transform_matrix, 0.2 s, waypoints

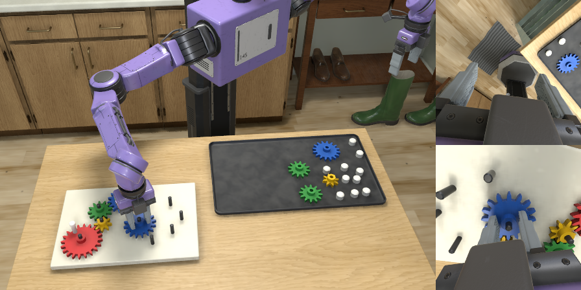R 369 -665 914, 0 0 -100, -25 -97 0, 33. L 556 211 1125, 0 0 -100, 0 -100 0, 94. Base. Camera 1094 -1007 1912, -55 48 -68, 66 75 -1
right matrix: 0.969 -0.245 0.000 0.369 -0.245 -0.969 0.000 -0.665 0.000 0.000 -1.000 0.914; gripper: 0.033
left matrix: 1.000 0.000 0.000 0.556 0.000 -1.000 0.000 0.211 0.000 0.000 -1.000 1.125; gripper: 0.094
base: 0.000 0.000 0.000

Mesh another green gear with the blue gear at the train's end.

right matrix: 0.969 -0.245 0.000 0.370 -0.245 -0.969 0.000 -0.665 0.001 0.000 -1.000 0.927
